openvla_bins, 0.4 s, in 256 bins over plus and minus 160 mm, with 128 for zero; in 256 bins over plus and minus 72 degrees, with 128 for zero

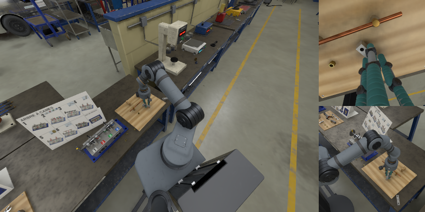R -123 -14 1014, 0 58 81, 24 -79 57, 27. Base. Camera 847, 0 -58 -81

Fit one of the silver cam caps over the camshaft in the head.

123 113 97 128 128 128 34 128 128 128
